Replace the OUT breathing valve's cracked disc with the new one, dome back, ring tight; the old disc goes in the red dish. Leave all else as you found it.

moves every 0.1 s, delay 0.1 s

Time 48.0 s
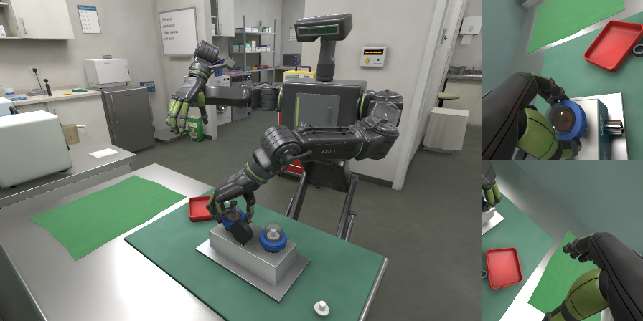C523 R461553440500600500448500415096t515488623i521606624m504606625r487607622l472604602e450543522 L491594380500600500599500486050t515486625i524421625m507421625r490460562l479461556e583553404

L501499500501459501500t501491499i499505500m500505500r500500497l500500498
Re500499499 L501499500500459500500t501493500i499504500m500504500l500499498e501495499
Re500498500 L501498501500456500500t501494500i499503500m500503500r499499499l500499499e491502504
L501498501500451500500t500495500r499498500l500499500
L501497500500457501500t500496500i499502500m500502500r500499502l500499502
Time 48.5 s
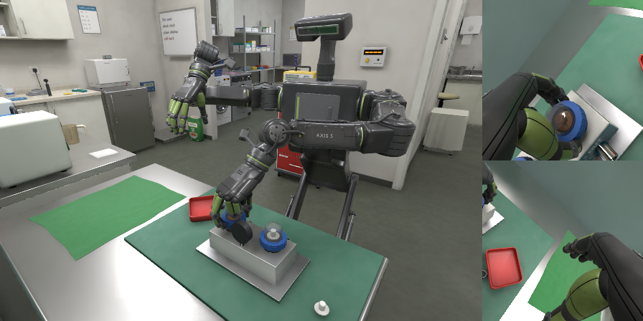C523 R461553440500600500448500415096t515488623i521606624m504606625r487607622l472604602e450542522 L491594380500600500582500558052t516487625i524421626m507420626r490460558l479460553e588551401

L501496500500474501500l500500502
L502497500500489500500t501492499i500504499m500504499
Lt501488498i500506499m500505498r500499499l500500499
Lt501487498m500506498r499499498l500499498
Lt501489499m500505499r499499497
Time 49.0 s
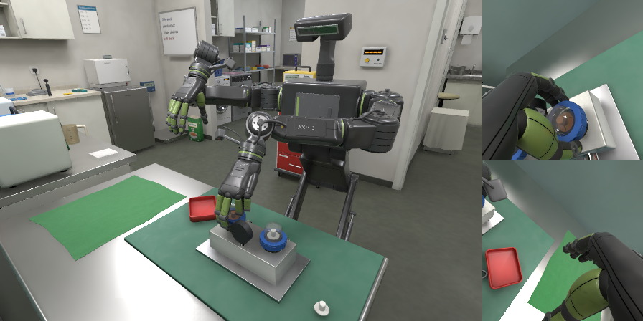C523 R461553440500600500448500415096t515488623i521606624m504606625r487607622l472604602e450542522 L491594380499600500550500587052t516487624i524421625m507421625r490459560l479460554e581550404

Lt501490500l500499498
L501499501t500492500i499504500m500504500r500499498
L502500501r500499499
L502501501t500496500i500502500m500502500
Lt500500499i501500500m500500499r500501501l500500501
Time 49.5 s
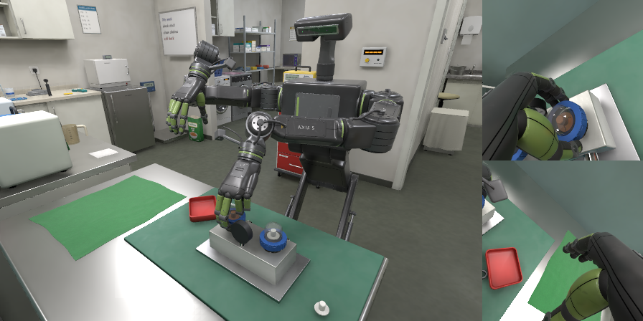C523 R461553440500600500448500415096t515488623i521606624m504606625r487607622l472604602e450542522 L491594380500600500550500587052t516487625i524421625m507421626r490457557l478458552e581550404

L501500500t500502500i500498500m500498500
Lt500504500i500496500m500496500
Lt500505500i499494500m500494500r500500502l500500501
Lt500503500m500496500l500500502
Lt500501500r500503504l501502503
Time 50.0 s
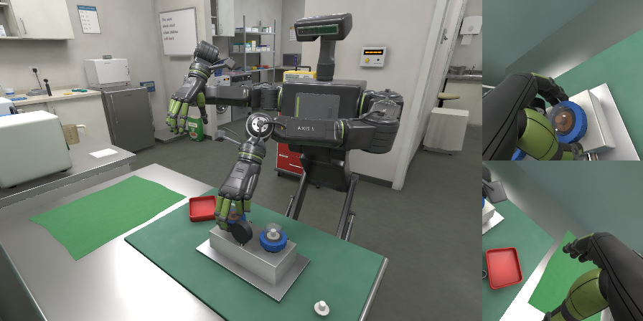C523 R461553440500600500448500415096t515488623i521606624m504606625r487607622l472604602e450542522 L491594380500600500550500587060t515491624i524417625m507416625r490458558l478458553e581550405

Lr500503504l501501503
Ll500500503
L501497501r500500502l500500502
L502494501r500500502l500500502
L502489500
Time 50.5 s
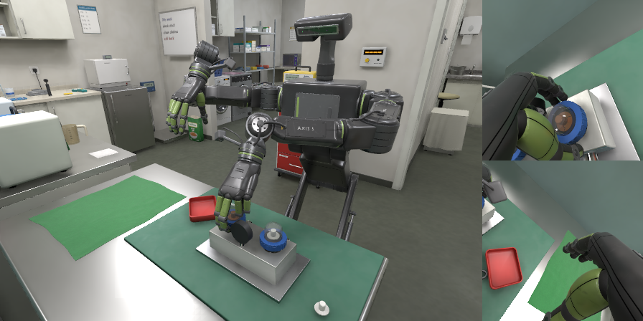C523 R461553440500600500448500415096t515488623i521606624m504606625r487607622l472604602e450542522 L491594380500600500550500587063t515493624i523414625m507414625r490461563l478459557e581550405

L502487500t500497500i500501500m500502500r500499502l501501502
L501487501t500491500i500504500m500504499r500498500l501501500
L501491501t500497500i500502500m500502500r500499501l501501501
L501495500t500491500i500505500m500505500r500499499l500500499
Lt499503500i500499500m500499500r500500501l500500501
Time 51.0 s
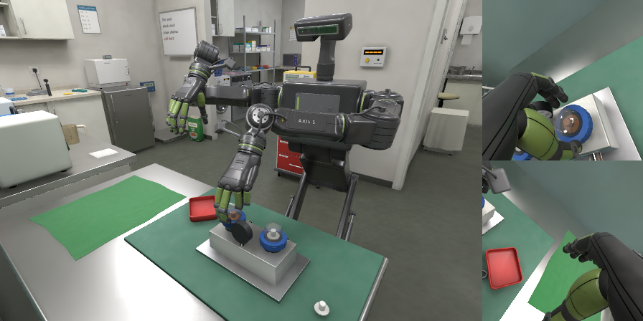C523 R461553440500600500448500415096t515488623i521606624m504606625r487607622l472604602e450542522 L491589380500600500550500586055t516487625i523417625m507417625r490460565l479461559e581548405

Li500499500
Lt500491500i500511500m500511500
Li500512500m500512500
Li500512500m500512500
Lt500500499i500502500m500501500
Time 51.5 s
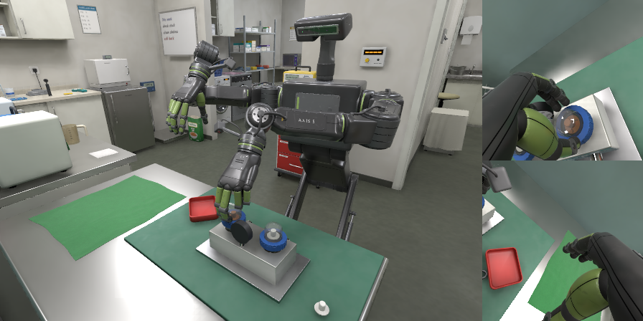C523 R461553440500600500448500415096t515488623i521606624m504606625r487607622l472604602e450542522 L491589380500600500550500587039t515480625i524426626m507426625r490460566l479461560e581548405

Lt500495498i500502499m500502499r500500499l500500499
Lt501488497i499505498m499505498r500500497l500500497
Lt501485497i499507499m499507498l501500497
Lr500500497
Lt500489498r500500497l501499498
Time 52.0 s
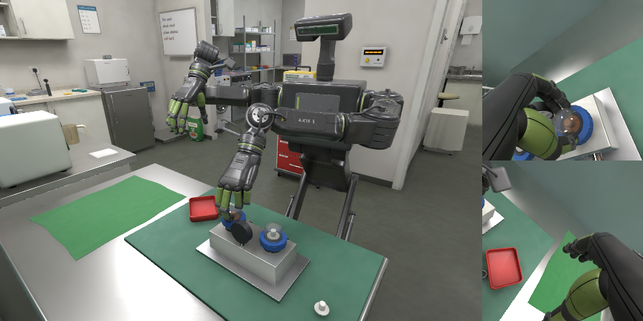C523 R461553440500600500448500415096t515488623i521606624m504606625r487607622l472604602e450542522 L491589380500600500550500587032t516476624i523430625m506429625r490460563l479461557e581548405

Lt500492499i500505499m500505499l501500498
Lr500500497l500500498
Li500504499r500500497l500500498
Lt500490498l500500498
L502496501
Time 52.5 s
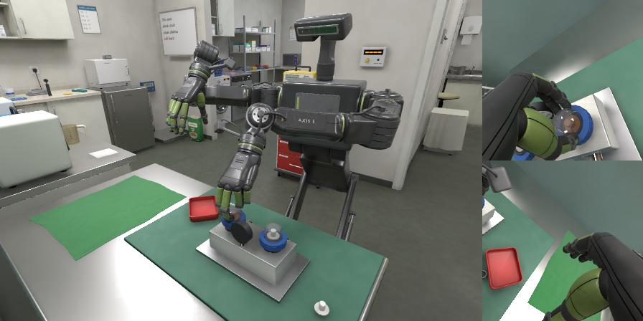C523 R461553440500600500448500415096t515488623i521606624m504606625r487607622l472604602e450542522 L491589380500600500550500587032t515477624i524431625m506429625r490460559l479460554e581548405

L502491501r500499498l500499498
L501484500
L501478500
L504472504500503500500r499499499l500499499
L509469509500508500500
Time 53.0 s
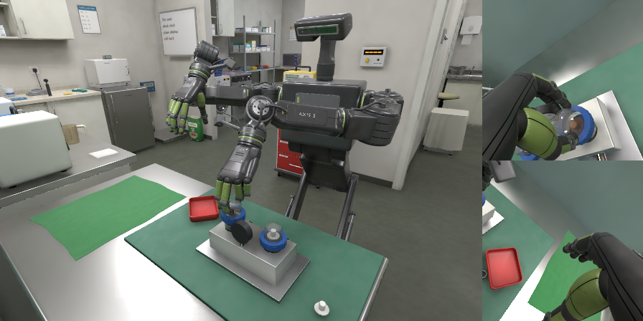C523 R461553440500600500448500415096t515488623i521606624m504606625r487607622l472604602e450542522 L491583380500600500550500587032t515477624i524430625m506429625r490459557l478459552e581545405

L514473513500517500500
L518485518500526500500r500498500e528498486
L521495522500531500500m500505498e532503485
L522499524501533500500t501489498i499505499m500506498
L521501523501534500500t501487498m500507498
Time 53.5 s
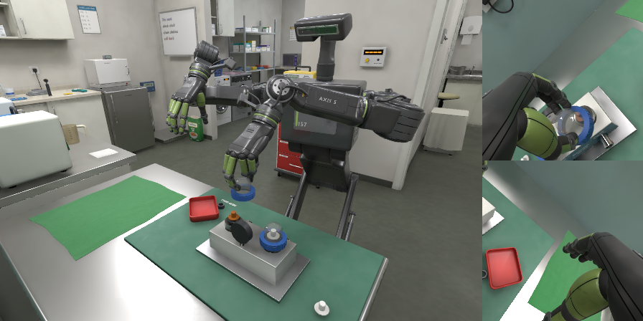C523 R462553440500600500448500415096t515488623i521606624m504606625r487607622l472604602e450542522 L498573388500600499578501563032t515477624i524430625m506429625r490457556l478458551e593542399

L520504522501534500500t501486497i499506499r500500499
L518510520500532500500
L517516518500528500500t501484496i499508498m500509497
L514527515501520500500
L511540511501510500500
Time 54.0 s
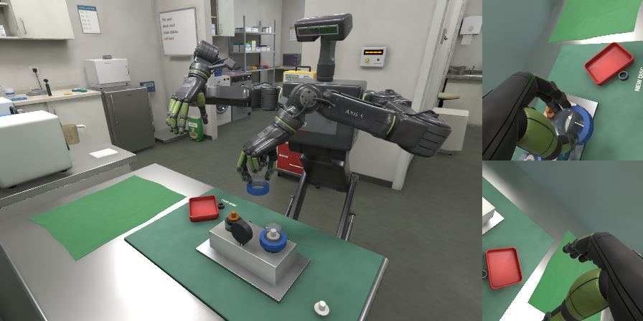C523 R461553440500600500448500415096t515488623i521606624m504606625r487607622l472604602e450542522 L508577399499600499600501509032t515476624i523430625m506429625r490457556l478458551e605550395

L507548507t500490498i500506499m500507499e510524500
L503549503
L501541501t500489498m500507498
L501530500i499505499
L502519500
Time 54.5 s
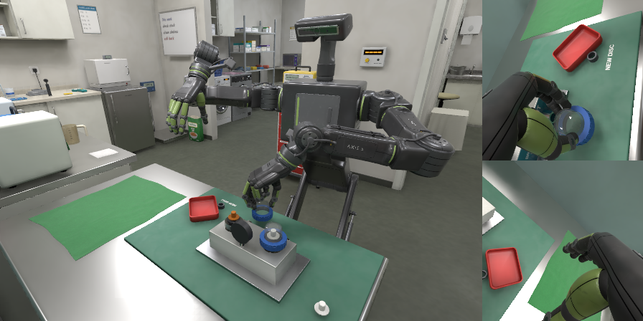C523 R461553440500600500447500415096t515488623i521606624m504606625r487607622l472604602e450542522 L510601402500600500600500500032t515477624i524431625m506430626r490457556l478458551e610563395

L502512501
L501507501
hold
hold
hold
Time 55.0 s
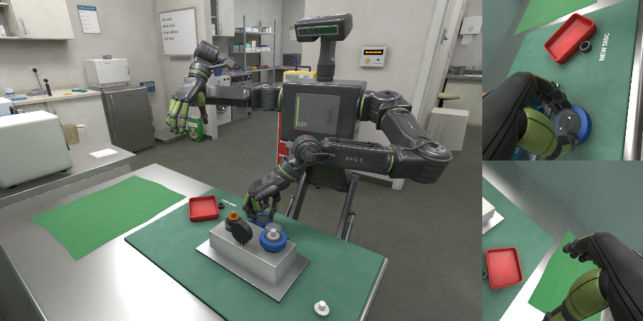C523 R461553440500600500448500415096t515488623i521606624m504606625r487607622l472604602e450542522 L510608402499600500600501500032t515477625i523431625m506430625r490457556l478458551e610567396

hold
hold
L501499499
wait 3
Lt500494499i500502499m500503499
Lt500499500i500501500m500501500
Lt500502500i500498500m500498500
Lt500504500i500496500m500496500
Lt500507500i500492500m500492500r500501502l500501501
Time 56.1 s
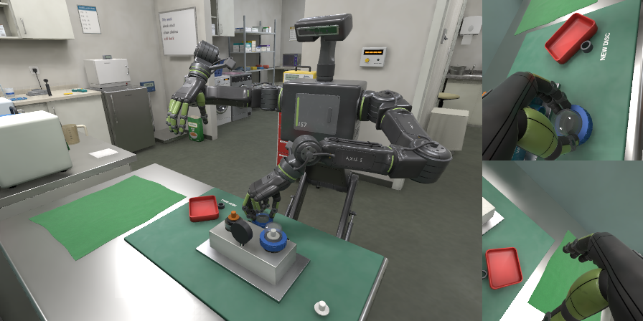C523 R461553440500600500448500415096t515488623i521606624m504606625r487607622l472604602e450542522 L510608402499600500600501500035t515479625i524430625m506428625r490457556l478458551e610567396

Lm500494500r500503503l501503503
Lt500503500m500497500r500502506l501502505
Lr500501504
L501494500t500499500l500500502
L501487500r500500502l500499503
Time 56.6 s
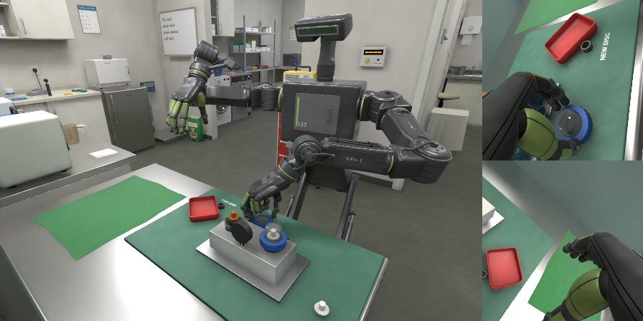C523 R461553440500600500448500415096t515488623i521606624m504606625r487607622l472604602e450542522 L510608402499600500600501500048t515485625i524423625m506422625r490460561l479461555e610567396

L500476500
L499464499r500500502l500500503
L496457494500499500500r500500502e490475498
L490456487500498500500r500500502
L482462478500496500500t500487500i500512500m500512500r500500502
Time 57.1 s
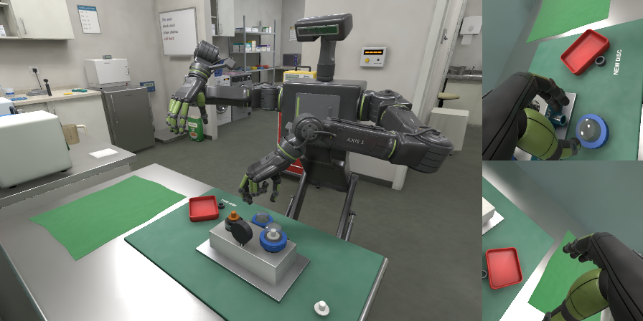C523 R462553440500600500448500415096t515488623i521606624m504606625r487607622l472604602e450542522 L509591400499600500600501501047t515484625i524422625m506422625r490460564l478461559e608559395

L475472471500494500500l501500501
L472480468500494500500t500495500i500505500m500505500
L472486467500494500500t501494498i500503499m500503499l501500500
L477493472499494500500t500500499i500501500m500501500
L485500481t501493498i500504499m500504499r500500499l500500499
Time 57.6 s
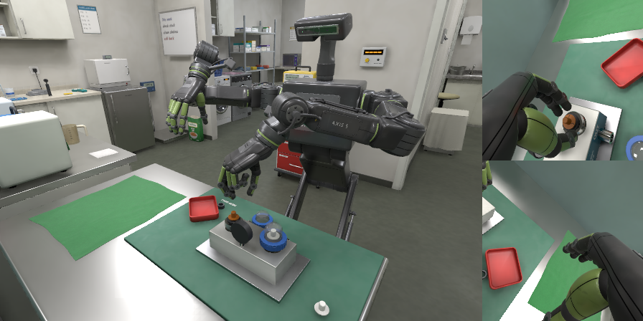C523 R461553440500600500447500415096t515488623i521606624m504606625r487607622l472604602e450542523 L494579384500600501599500512025t515472624i524433625m506432625r490460566l479461560e592550399

L493503489499498501500t501490498i499506499m500506498r500500497l500500497
L498501495t501486496i499507498m500507497
Lm500505498r500500497
Lt499506502i500497501m500498502r500500503l500500502
Lt499512504i501495502m500495503r500500502l500500502
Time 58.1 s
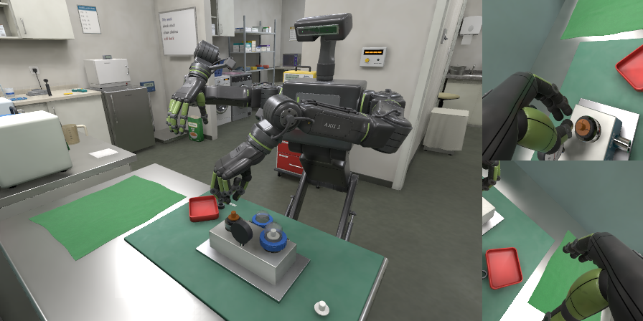C523 R462553440500600500448500415096t515488623i521606624m504606625r487607622l472604602e450542522 L491580380500600500599500514004t516459620i523440623m506440622r490460562l479461557e586549402

L502503501r500500502
L502509502r500500501l500500501
L501513503500499499500
L501515502
L501514501
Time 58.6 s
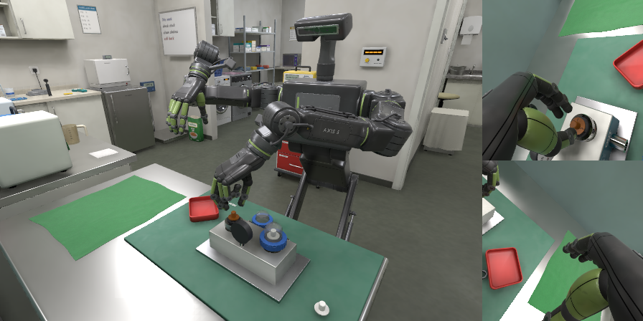C523 R461553440500600500448500415096t515488623i521606624m504606625r487607622l472604602e450542523 L491585380501600500599499515021t515471624i524435625m506435625r490460566l478461559e586551402

L502513500
L502509501e502504500
L502504501e501501500
Le499498500
hold
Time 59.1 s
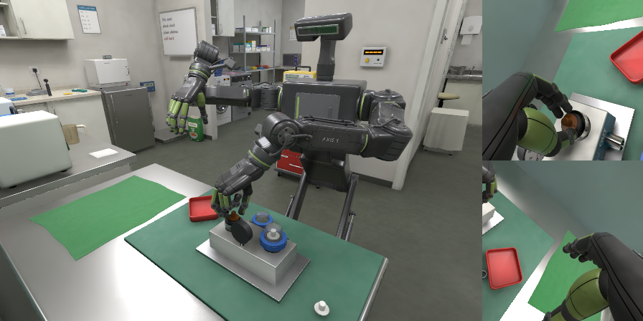C523 R461553440500600500447500415096t515488623i521606624m504606625r487607622l472604602e450542523 L491590380501600500599499515021t515471624i524435625m506435625r490460566l478461559e587554402

Lt500495500i500505500m500505500
hold
Lt500495500i500505500m500505500
Lt500496500i500505500m500505500
Lt500496500i500505500m500505500
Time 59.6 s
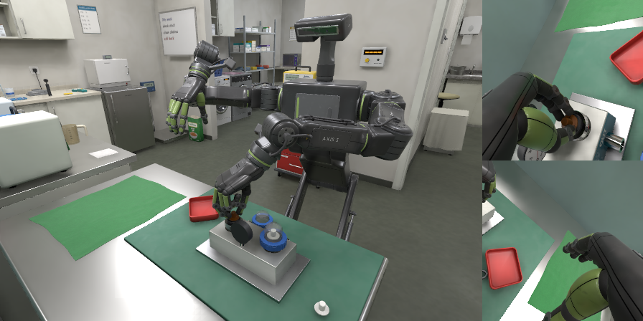C523 R461553440500600500448500415096t515488623i521606624m504606625r487607622l472604602e450542522 L491590380501600500599499515009t515466624i524441625m506441626r490460566l478461559e587553401

Lt500496500i500505500m500506500
Lt499500500i500506500m500500499
Lt500498499i500502500m500502499
Lt500493498i499502499m500504498r500500499l500500499
Lt500493498i499500499r500500497l501500497
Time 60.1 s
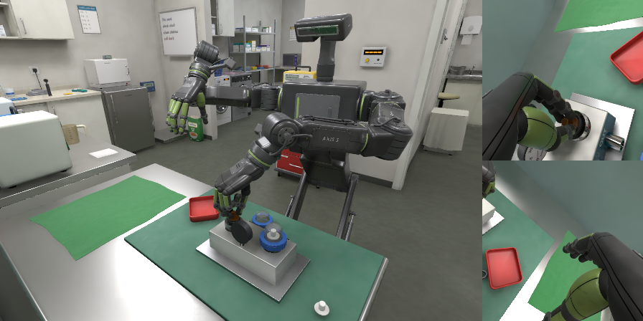C523 R461553440500600500448500415096t515488623i521606624m504606625r487607622l472604602e450542522 L491590380501600500599499515005t515465625i524447626m506443626r490460566l478461559e587553401

Lt500495499m500503499
Lr500500497
Lr500499498l500499498
hold
hold
L501494501
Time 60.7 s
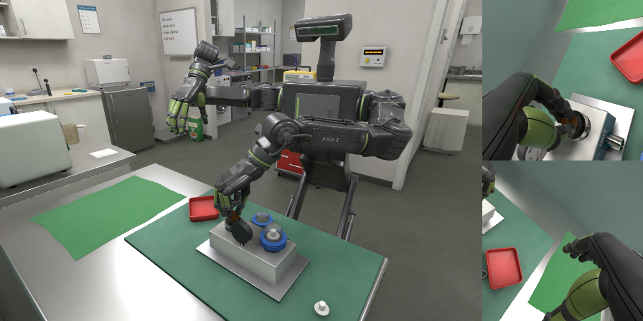C523 R461553440500600500448500415096t515488623i521606624m504606625r487607622l472604602e450542522 L491590380501600500599499515004t516464625i524446625m507443626r490459561l479460555e587553401

L501487501
L501478501
L499473504
L491473517
L482479532
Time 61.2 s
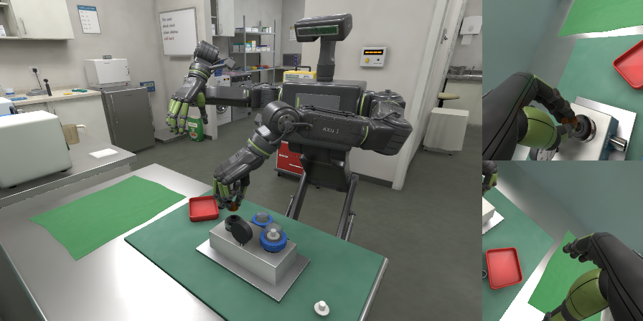C523 R461553440500600500448500415096t515488623i521606624m504606625r487607622l472604602e450542522 L491582381500600500599500515004t516464625i524446625m507443626r490459561l479460555e586549402

L476488541
L473496545
L473502545e478495516
L474506544e478489517
L477516541e481490516
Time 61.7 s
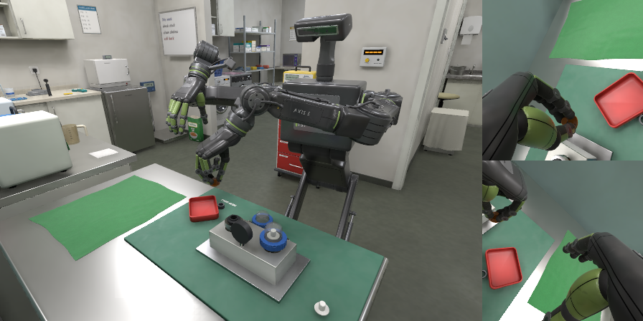C523 R461553440500600500447500415096t515488623i521606624m504606625r487607622l472604602e450542522 L477577402501600500599499515004t516464625i524446625m507443626r490459561l479460555e575545409

L480527535500500501500e484502514
L486537525e487513510
L492543515
L498535506
L501524503
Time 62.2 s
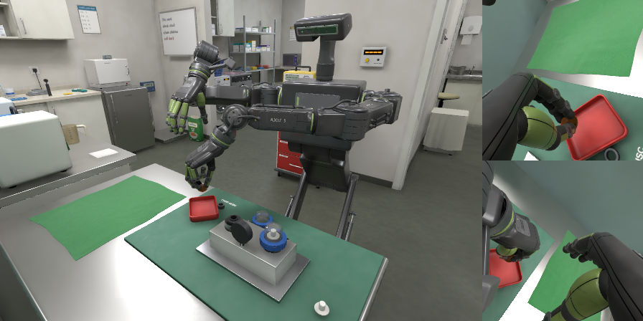C523 R461553440500600500447500415096t515488623i521606624m504606625r487607622l472604602e450542522 L467594418501600500599499515004t516464625i524446625m507443626r490459561l479460555e568547415

L502511500
hold
hold
hold
L501505501
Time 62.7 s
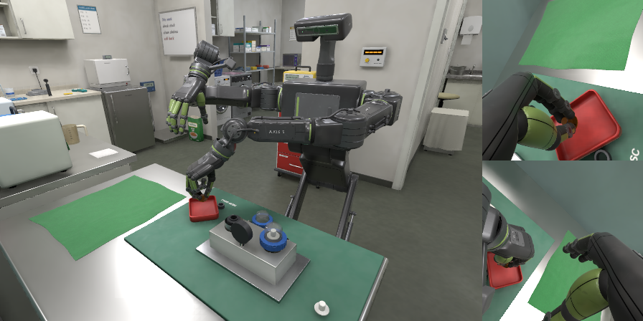C523 R461553440500600500448500415096t515488623i521606624m504606625r487607622l472604602e450542522 L467600418500600500599500515004t516464625i524446625m507443626r490459561l479460555e568551415

L500511501
L500515501
L500514501t499496499m499504498r499500499
L501512501
L502509500t499497499m500503499
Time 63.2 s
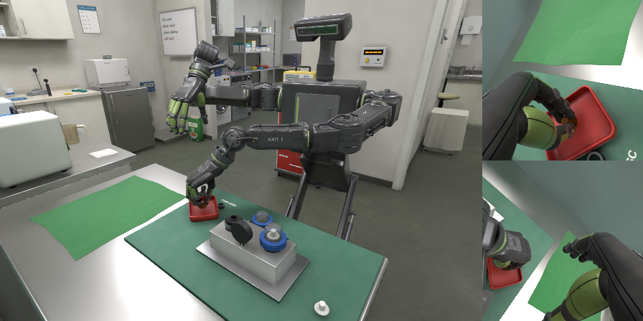C523 R461553440500600500447500415096t515488623i521606624m504606625r487607622l472604602e450542522 L466608419500600500599500515004t516464625i523446625m506443626r490459561l479460555e567555416

L502504500t500499500i500501500m501501500r501500500
Lt500501500i500499500m501499500r501500501
Lt500503500i500496500m500496500
Lt500505500i500494500m500494500
Lt500508500i500489500m500491500r500500502l500500502
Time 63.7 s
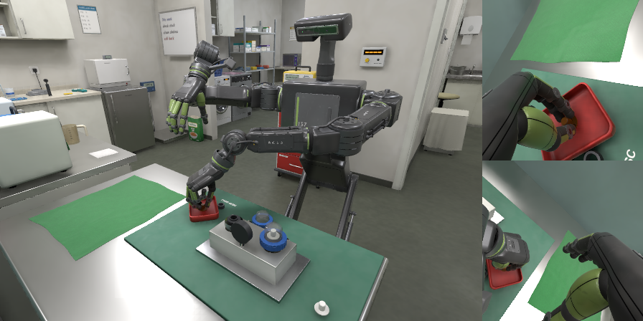C523 R461553440500600500448500415096t515488623i521606624m504606625r487607622l472604602e450542522 L467609419500600500599500515011t515467625i523443625m507440626r491459561l479460555e567556416

Lt500505500i500492500m500494500l500501503
Lm500498500r499500502
Li500499500r499500502l500501502
hold
Lr500500502l500500501
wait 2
L502490500
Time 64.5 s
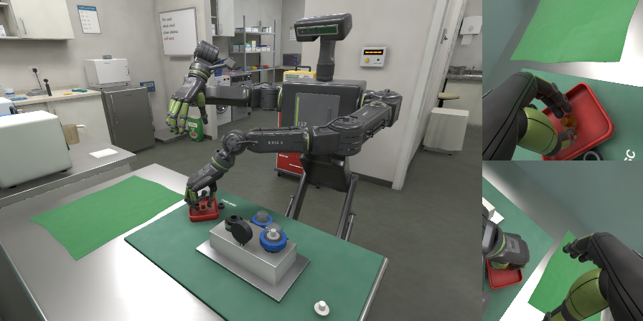C523 R461553440500600500448500415096t515488623i521606624m504606625r487607622l472604602e450542522 L467609419500600500599500515022t515472625i524435625m507435626r490460565l478461559e567556416

L502479500
L504464497
Re500500500 L507454493e504475496
L514452485e511473491
L520457477500499500500
